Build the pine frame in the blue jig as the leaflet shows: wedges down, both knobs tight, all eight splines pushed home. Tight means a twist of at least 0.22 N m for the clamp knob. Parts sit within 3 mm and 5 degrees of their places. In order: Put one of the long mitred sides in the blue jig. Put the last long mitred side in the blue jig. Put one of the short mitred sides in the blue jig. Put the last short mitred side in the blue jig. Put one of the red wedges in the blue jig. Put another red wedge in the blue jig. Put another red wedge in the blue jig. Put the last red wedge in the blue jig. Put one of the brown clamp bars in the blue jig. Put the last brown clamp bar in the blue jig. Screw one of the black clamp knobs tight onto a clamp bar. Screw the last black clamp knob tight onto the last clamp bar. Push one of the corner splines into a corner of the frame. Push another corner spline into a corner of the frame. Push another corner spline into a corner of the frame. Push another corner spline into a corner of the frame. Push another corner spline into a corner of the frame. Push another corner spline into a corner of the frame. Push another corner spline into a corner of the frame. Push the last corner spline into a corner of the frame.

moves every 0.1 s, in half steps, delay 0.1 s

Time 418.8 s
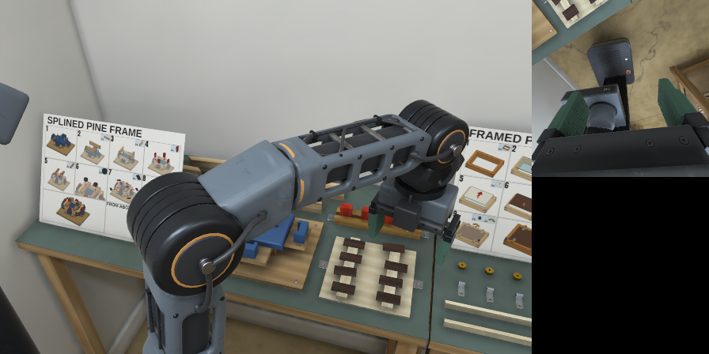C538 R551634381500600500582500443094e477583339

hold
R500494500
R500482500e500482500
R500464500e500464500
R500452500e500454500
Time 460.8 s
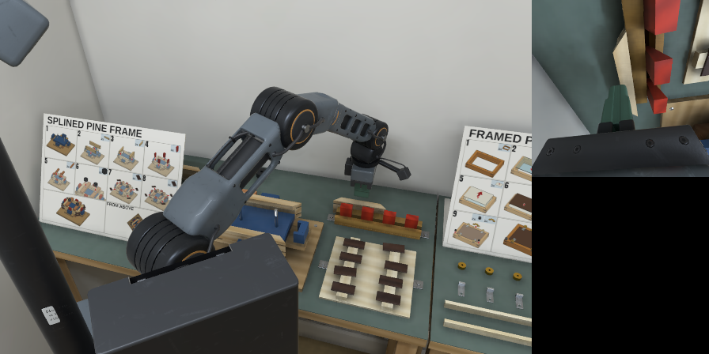C538 R557704493500600501468500405000e505611441

R500500500
hold
R500498500500500500533
R497488500
R494478498
R484488495
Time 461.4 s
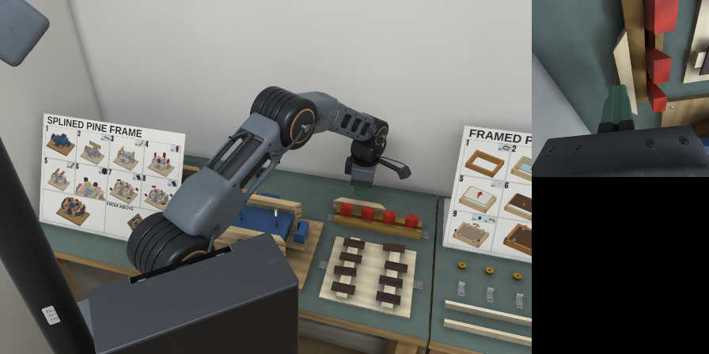C538 R557702493500600501468500405000e504609441

R475510494
R479524494
R488528496
R496520499
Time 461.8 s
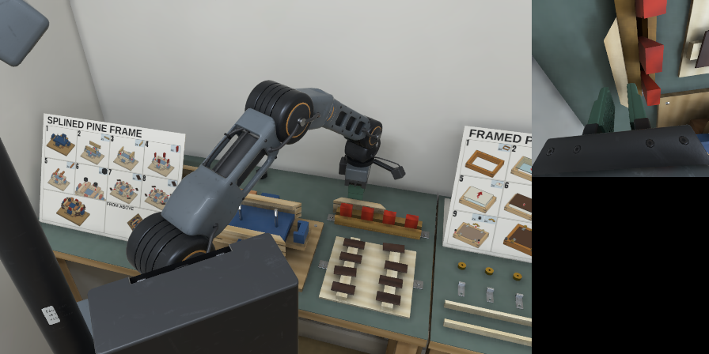C538 R552704492500600500468500405030e503608441

R498508499
hold
hold
R500512500498500499497
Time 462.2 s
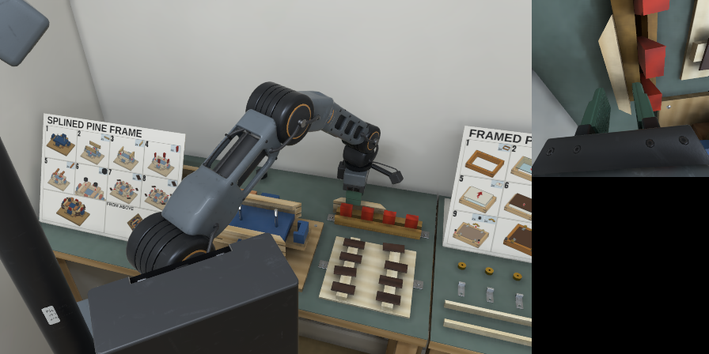C538 R552706492500600500468500405033e503608441

R500522500
R500526500
R500524500500500500467
R500516500
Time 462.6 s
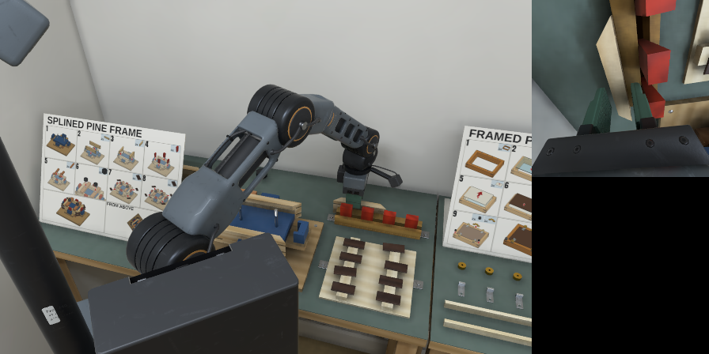C538 R552710491500600500468500405026e504611442

hold
hold
R500500500
R500488500
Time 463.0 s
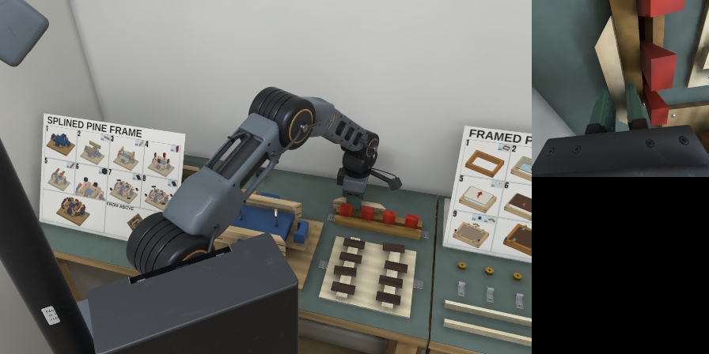C538 R552711492500600500468500405018e504612442

R500470500
R498438499
R498410499500498500500
R498388499500496500500
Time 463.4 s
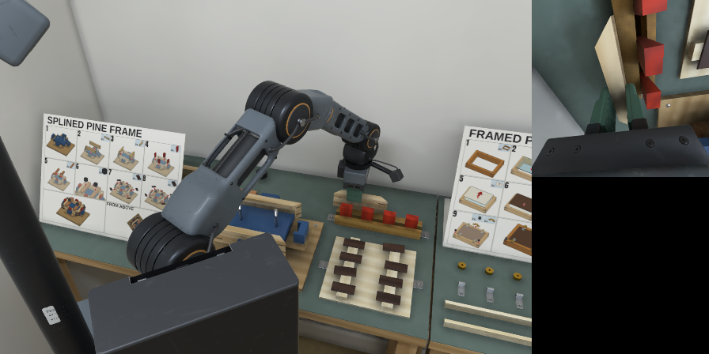C538 R552699492500600500469500405018e501605440

R500376500500496500500
R500372500500496500500
R498372499500494500500
R489374494499488502500
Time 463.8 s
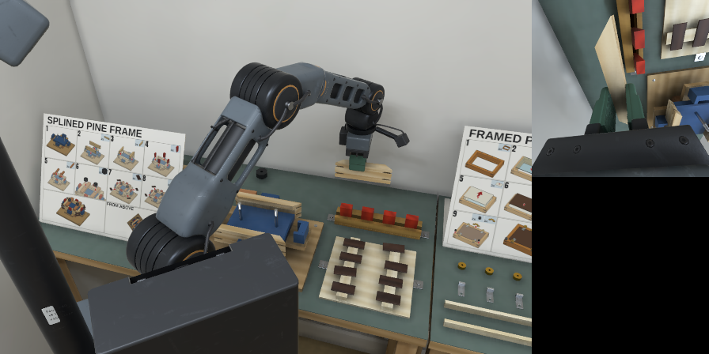C538 R552673491501600500472500404018e496594434

R477380490499480502500
R459408484500468500500
R442440477500456500500
R421480468500442500500
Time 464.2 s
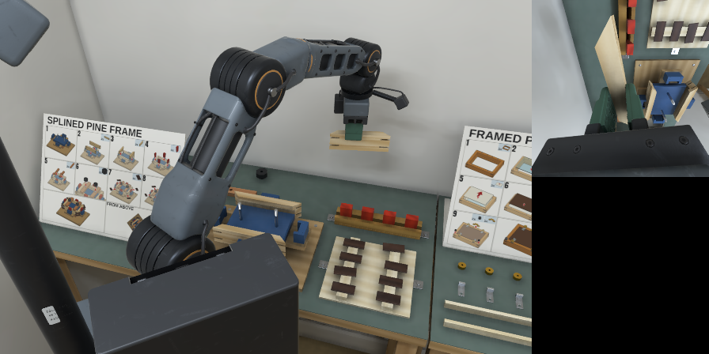C538 R544653488500600500494500400018e488584427

R407512460500430500500
R399540454499424502500
R400554450499422502500
R407562440500422500500
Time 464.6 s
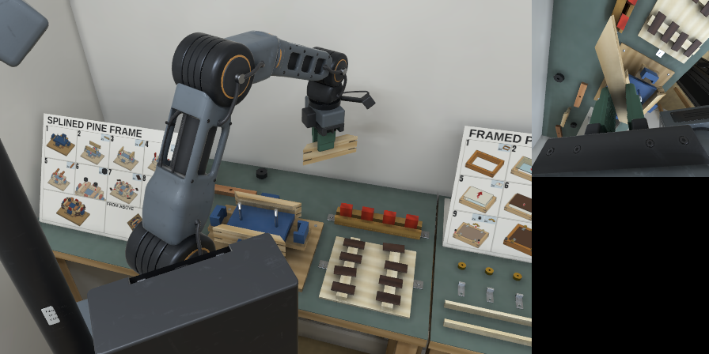C538 R523659479500600500547500412018e476574418

R417560427500422500500
R437558415497426500500
R456556412497434500500
R475558426499448502500
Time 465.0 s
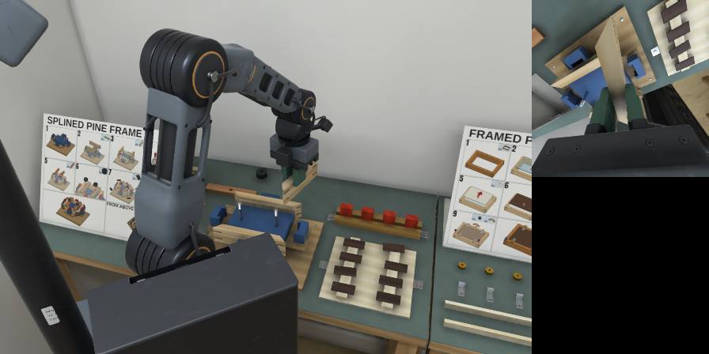C538 R509672462500600500586500448018e468570409

R487560448500460500500
R493550472500474500500
R496536489500486500500
R500518497
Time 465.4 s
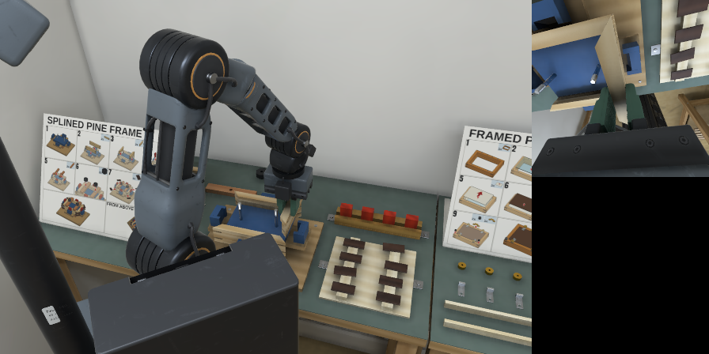C538 R507682455500600500595500468018e470570410

hold
hold
hold
R500510503
R501520506498500499500
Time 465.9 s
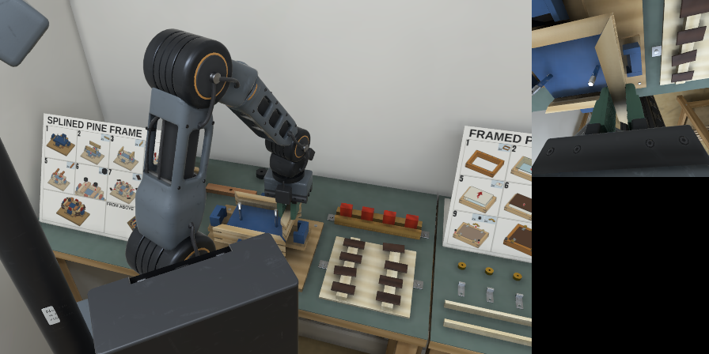C538 R507683455500600500595500468018e471571411

R499532504
R499538502
R500538500
R501534498
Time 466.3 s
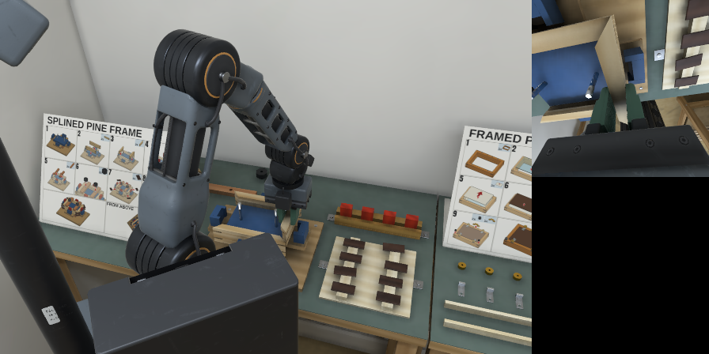C538 R507690455500600499595500468018e475573416

R500528500
R500522500500500500510
R500512500500500500509
hold
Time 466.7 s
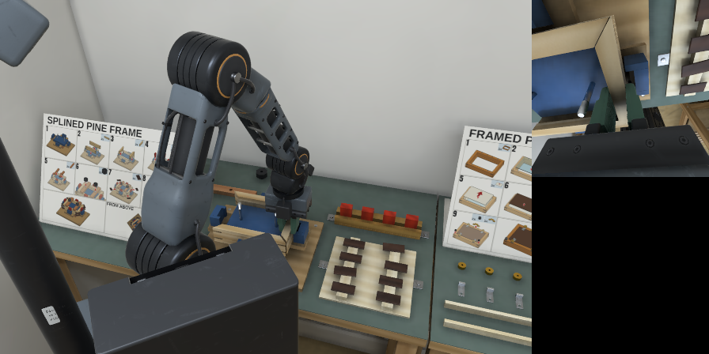C538 R507696455500600499595500468018e477575419

hold
hold
hold
hold
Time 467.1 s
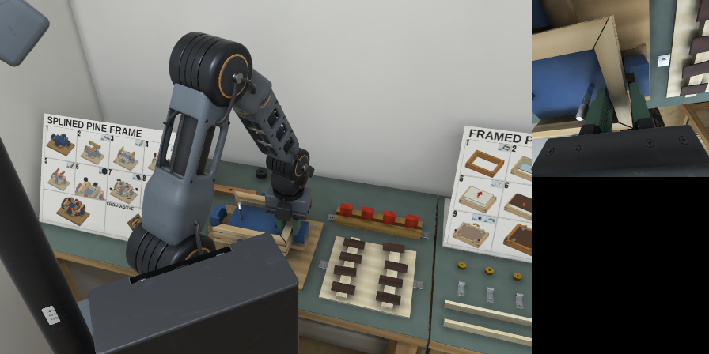C538 R507696455500600499595500468027e477575419

hold
R500486500
R500472500
R500458500500498500500
R498448503500496500519
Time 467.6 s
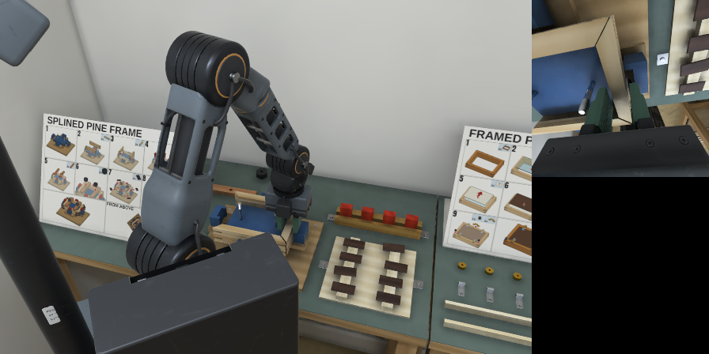C538 R507692455500600500595500468027e475573416

R488442513500490500500
R474444528499480502500
R454458551499468502500
R437478573500458500500
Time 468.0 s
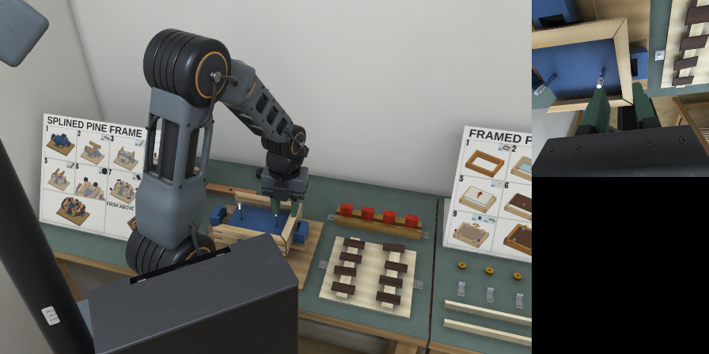C538 R503680459500600499598500479042e468570411

R426500585502454501500
R421516588502454501500
R420526590500456500500
R420530590500456500500
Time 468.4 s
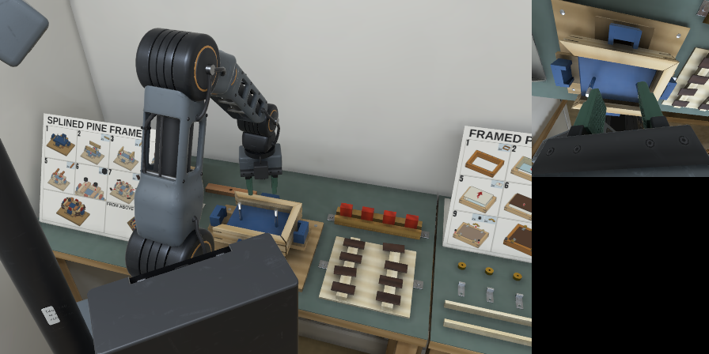C538 R488681477500600500599500511046e465573421

R421532588500456503500
R421532588502456501500
R421532588502456501500
R420532590502456501500
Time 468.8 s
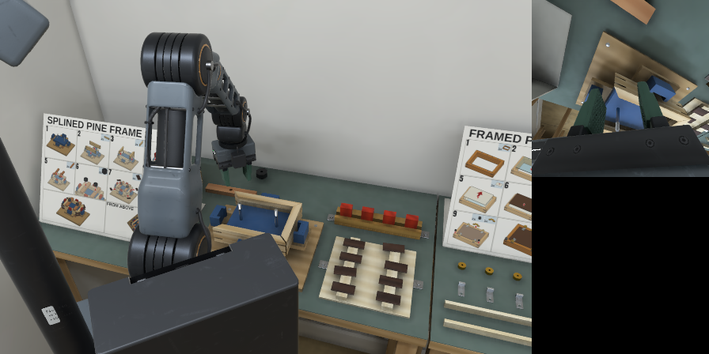C538 R471687496501600499591500542046e461581436

R421534588502456501500
R421534588502456501500
R420534590502456501500
R421534588502456501500
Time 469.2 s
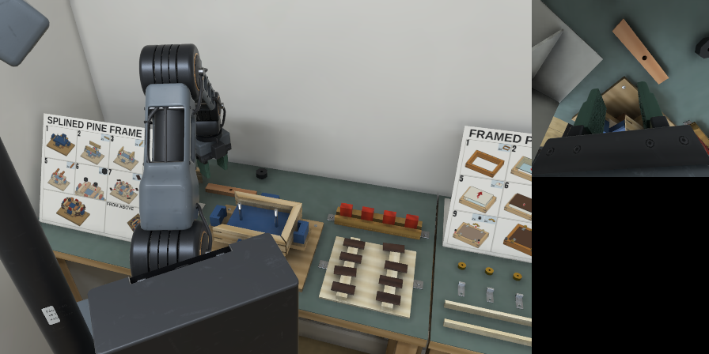C538 R455694515500600499572500569046e453593450

R424534583502456501500
R432534577502458501500
R443534565502464501500
R455532553502470501500
